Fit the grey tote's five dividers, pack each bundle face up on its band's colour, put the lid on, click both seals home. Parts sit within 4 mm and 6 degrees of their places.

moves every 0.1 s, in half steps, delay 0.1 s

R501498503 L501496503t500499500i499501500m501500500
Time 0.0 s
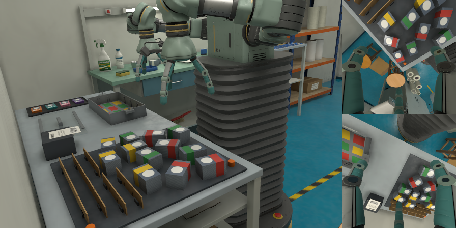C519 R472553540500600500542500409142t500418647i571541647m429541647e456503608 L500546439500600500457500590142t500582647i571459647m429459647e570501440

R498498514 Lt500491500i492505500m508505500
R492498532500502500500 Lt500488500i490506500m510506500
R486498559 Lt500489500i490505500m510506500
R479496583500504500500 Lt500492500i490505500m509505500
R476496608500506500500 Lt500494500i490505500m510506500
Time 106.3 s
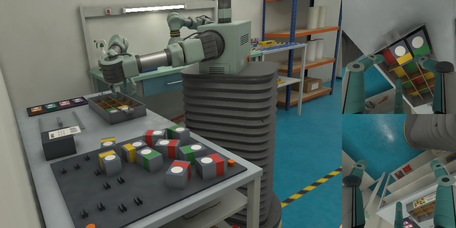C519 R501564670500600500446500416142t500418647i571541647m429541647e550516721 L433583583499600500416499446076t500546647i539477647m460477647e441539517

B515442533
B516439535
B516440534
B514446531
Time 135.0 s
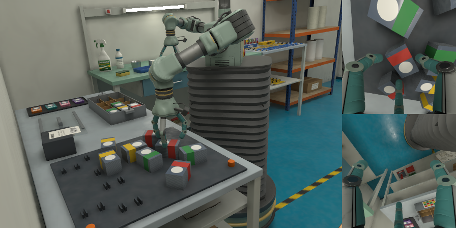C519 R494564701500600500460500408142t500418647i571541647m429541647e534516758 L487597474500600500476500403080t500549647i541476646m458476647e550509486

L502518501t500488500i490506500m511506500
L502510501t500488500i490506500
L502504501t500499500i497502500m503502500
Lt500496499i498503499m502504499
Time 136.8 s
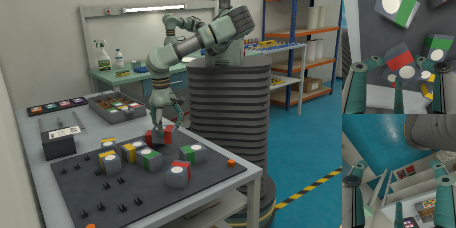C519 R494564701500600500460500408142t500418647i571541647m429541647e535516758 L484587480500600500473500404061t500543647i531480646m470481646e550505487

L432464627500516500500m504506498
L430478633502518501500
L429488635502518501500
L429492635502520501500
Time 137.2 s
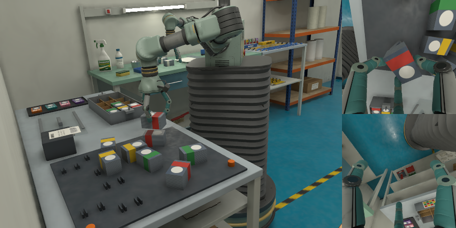C519 R494564701500600500460500408142t500418647i571541647m429541647e534516758 L473582499501600500465500406059t500543647i529480646m471480646e542505487

L429496635499520502500t500490498i497507499m502507499e390564500
L429496635499522502500e381582504
L428496636499522502500i496505499m504505499
L429496635502522501500
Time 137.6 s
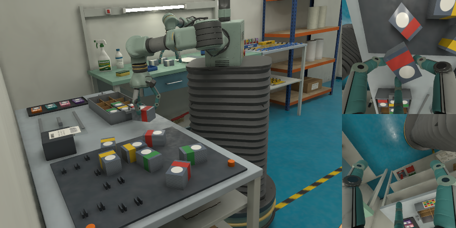C519 R494564701500600500460500408142t500418647i571541647m429541647e534516758 L462582520500600499454499411059t500543647i529481646m471481646e527513487

L429496635502522501500
L429498635502524501500
L428496636500524500500
L430494637500524500500
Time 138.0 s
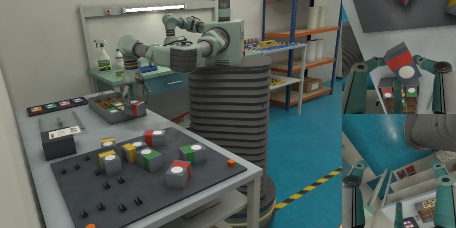C519 R494564701500600500460500408142t500418647i571541647m429541647e534516758 L451582540500600500444500417059t500543647i529480646m472480646e506531492

L430494637500522500500e365542596
L430494637499524502500e374510600
L428494636499524502500e385492601
L429494635499524502500e390486610
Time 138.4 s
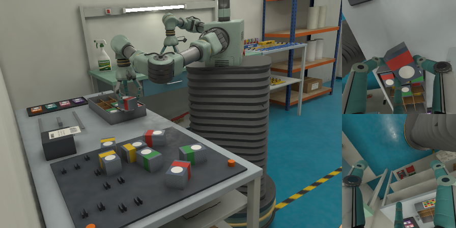C519 R494564701500600500460500408142t500418647i571541647m429541647e534516758 L440582561500600500434500425059t500543647i529480646m472480646e485541506

L429494635499522502500e399482612
L429494635499520502500e409482616
L429494635499520502500e417486622
L429494635499520502500e421484633
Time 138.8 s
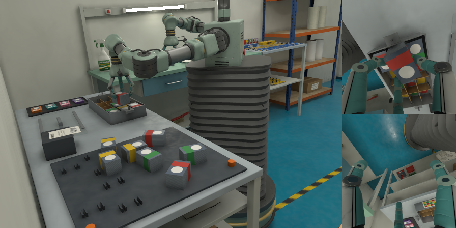C519 R494564701500600500460500408142t500418647i571541647m429541647e534516758 L429582582500600499426500433059t500543647i529480646m472480646e469539523

L429496635501520503500
L429496635502518501500
L431496629502516501500e447474643
L436500620499514502500
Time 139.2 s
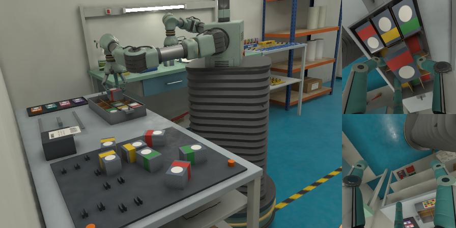C519 R494564702500600500460500408142t500418647i571541647m429541647e535517758 L418582603500600500419500441059t500543647i529480646m472480646e458537543

L446510603499512502500
L461522575
L477528545501506503500
L491520520
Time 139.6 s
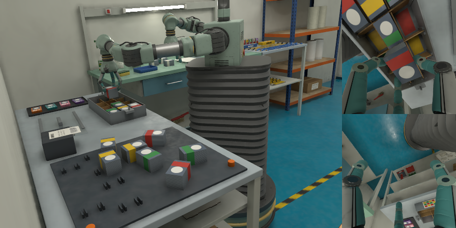C519 R494564702500600500460499408142t500418647i571541647m429541647e535516758 L410584618500600499416500446059t500543647i529480646m472480646e453534562

L497510505
hold
hold
hold
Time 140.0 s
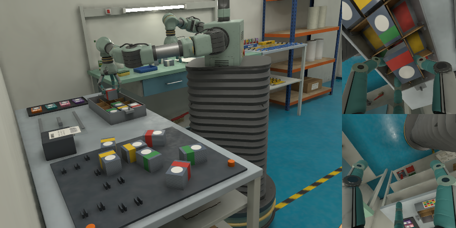C519 R494564702500600500460500408142t500418647i571541647m429541647e535516758 L409586620499600499415499447059t500543647i529480646m472480646e453536565

L504500500
L504506500
L504518500
L503528499
L503536499
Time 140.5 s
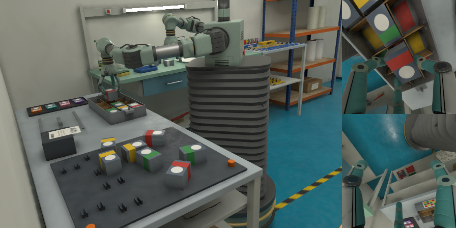C519 R494564702500600500460499408142t500418647i571541647m429541647e535516758 L409588620499600500415499447059t500543647i529480646m472480646e453536565

L503538499
L503536499
L503534499
L503532499
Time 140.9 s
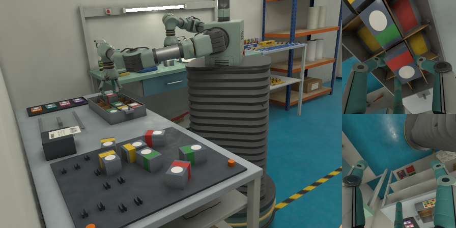C519 R494564702500600500460499408142t500418647i571541647m429541647e535516758 L409594620499600499415499447059t500543647i529480646m472480646e454540565

L503530499t500493499i497504499m502505499
L504522500t500498500i499501500m501502500
L504514500t500501500i501500500m499500500
Lt500502500i502499500m498499500
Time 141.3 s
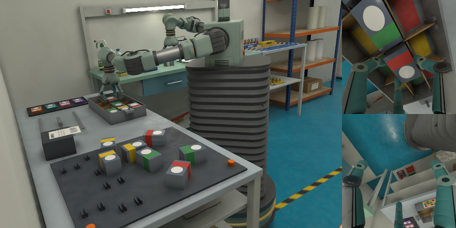C519 R494564702500600500460499408142t500418647i571541647m429541647e535516758 L409599620499600499415499447060t500544647i529480646m471480646e454544565

Lt500503500i504499500m497498500
Lt500504500i504498500m496498500
Lt500504499i508497500m492497500
Lt500500499m492498501
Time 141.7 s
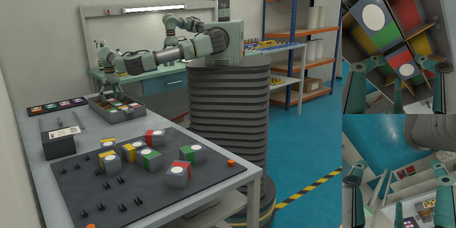C519 R494564702500600500460499408142t500418647i571541647m429541647e535516758 L409600620499600500415499447068t500548647i533478646m468478646e454544565

Lt500498500i506499501
L503494499
L504478495m498500500
L507460490500502500500
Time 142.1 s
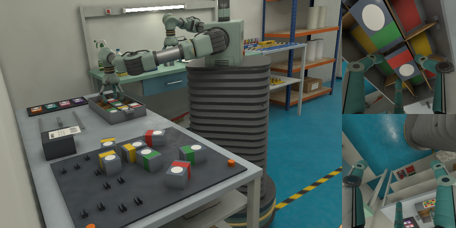C519 R494564702500600500460499408142t500418647i571541647m429541647e535516758 L409600620499600499415499447076t500547647i540476647m461476647e454544565

L519444465500504500500
L534438436500508500500
L548450401500510500500
L559464377500512500500
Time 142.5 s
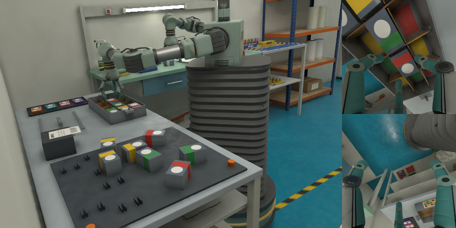C519 R494564702500600499460499408142t500418647i571541647m429541647e535516758 L412592615499600499414499449077t500546647i540476647m460476647e454540561

L565480365500514500500
L569490360501516498500t500501500i501500500m499500500
L570494358499518497500
L572496359499518497500
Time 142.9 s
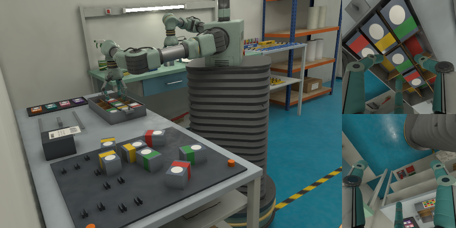C519 R494564702500600500460499408142t500418647i571541647m429541647e535516758 L421589595499600500410499456078t500547647i540476647m460477647e460538540

L572496359498518499500
L571498361500520500500
L569498360500520500500
L569498360501520498500
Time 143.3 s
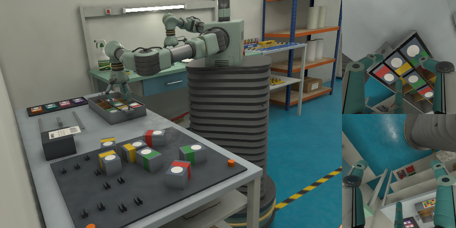C519 R494564702500600500460499408142t500418647i571541647m429541647e535516758 L431589573499600500406499465078t500547647i541476647m459477647e472537519

L569496360501520498500
L571496361499522497500t500501500i501500500
L569496360500522500500
L569496360500522500500
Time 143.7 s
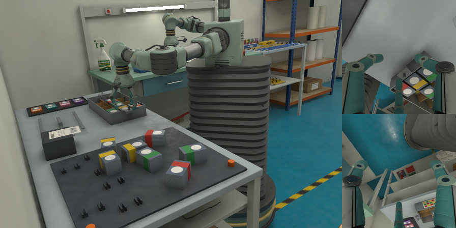C519 R494564701500600500460500408142t500418647i571541647m429541647e535516758 L441589551500600500403500476079t500548647i541476647m459477647e488534503

L569498360500522500500
L571498361498522499500i501499500m499499500
L571498361498522499500
L571496361498522499500
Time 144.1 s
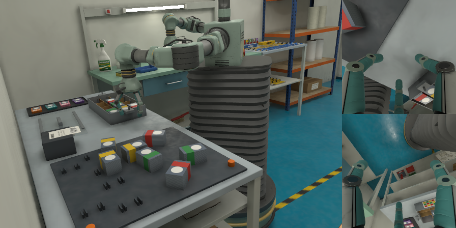C519 R494564701500600500460500408142t500418647i571541647m429541647e534516758 L451589529500600500401500487080t500548647i542476647m459476647e508529491

L569496360500522500500
L569496360500522500500t500501500m499500500
L569496360500522500500
L571496361500522500500
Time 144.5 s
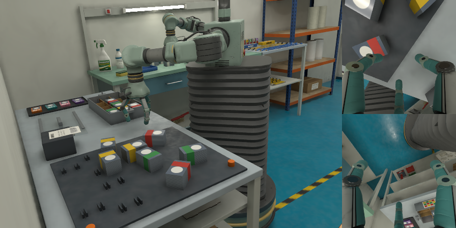C519 R494564701500600500460500408142t500418647i571541647m429541647e534516758 L461589508500600500400500499081t500548647i542476647m458476647e525524486

L571496361500522500500e579478495
L571496361500522500500
L569496360499522502500
L569498360497522501500
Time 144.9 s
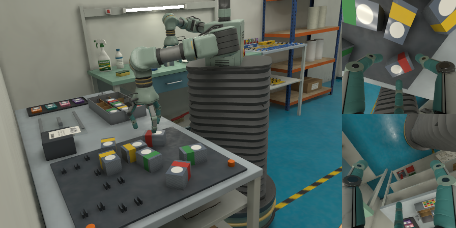C519 R494564701500600500460500408142t500418647i571541647m429541647e534516758 L469589489500600501400500509081t500549647i542476647m458476647e539519484

L569496360497520501500
L571496361498520499500
L571496361498518499500e517498501
L571496361498518499500
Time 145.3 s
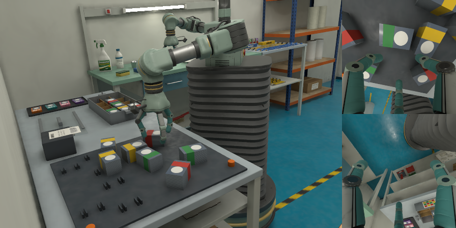C519 R494564701500600500460500408142t500418647i571541647m429541647e534516758 L480589464500600500402500521081t500549647i542476647m458476647e546516485

L569496360500516500500
L568498362500516500500
L565500369500514500500
L558506384497514501500
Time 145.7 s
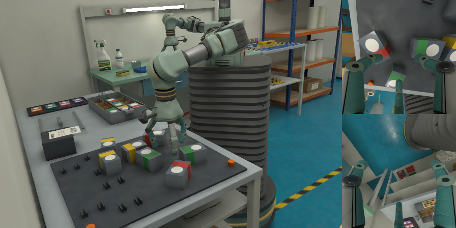C519 R494564701500600500460500408142t500418647i571541647m429541647e534516758 L490589442500600501404500529081t500549647i542476647m458476647e546517484

L548516412
L532524440497508501500
L519522469
hold
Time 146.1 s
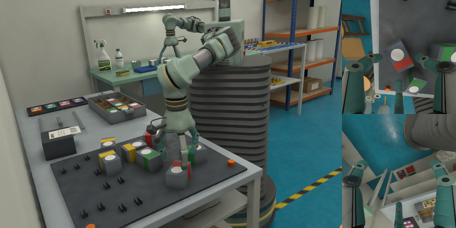C519 R494564701500600500460500408142t500418647i571541647m429541647e535516758 L497592429500600501406499534081t500549647i542476647m458476647e539521484

hold
hold
L502496501
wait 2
L502504501
L502514501
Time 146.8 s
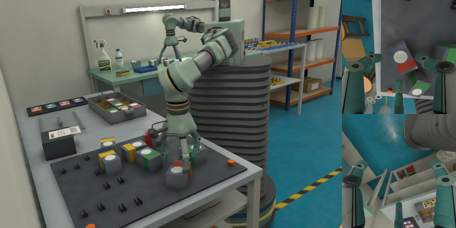C519 R494564701500600500460500408142t500418647i571541647m429541647e535516758 L497594427500600500406500535081t500549647i542476647m458476647e537522484

L502524501
L501530503
L503530503
L503528503t500496500i496502500m504502500
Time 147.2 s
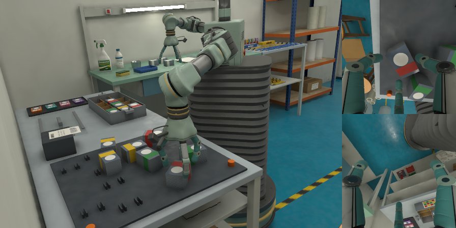C519 R494564701500600500460500408142t500418647i571541647m429541647e535516758 L497597427500600500406500535081t500549647i542476647m458476647e536524484

L504520502t500488500i490506500m510506500
L502514501t500488500i490506500m510506500
Lt500495500i489506500m511506500
Lt500497499i498503499m502502499
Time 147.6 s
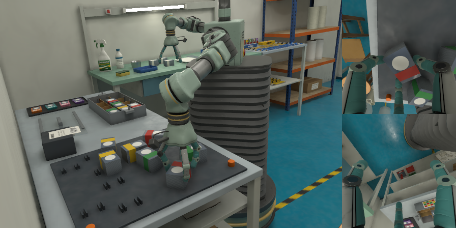C519 R494564701500600500460500408142t500418647i571541647m429541647e535516758 L497601427500600500406500535066t500542647i534479647m466479647e536526484

Lt500493498i497505498m503505498
Lt500489497i494507497m505507497
Li494508498
Li495508498m505508498
Lt500491498i496508498
L504496502
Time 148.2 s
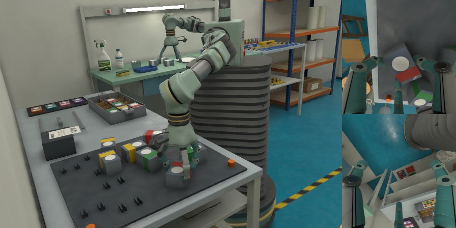C519 R494564701500600500460500408142t500418647i571541647m429541647e534516758 L497601427500600500406500535062t500542646i531480646m468480646e536526484

L504494502
L504478502i497508499m503508499e506498501
L500458504
L494432517500496500500
L484412534500494500500
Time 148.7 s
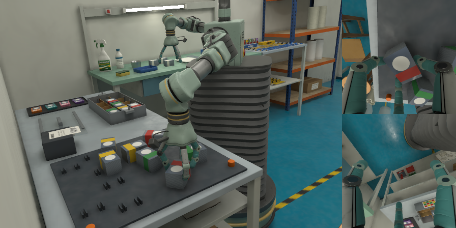C519 R494564701500600500460500408142t500418647i571541647m429541647e535516758 L497600427500600500406500535062t500543646i532481646m468481646e536525484

L468408564500490500500i498508499m502508499
L453416591500488500500
L441434614500484500500e537456506
L433452625500484500500e529476505
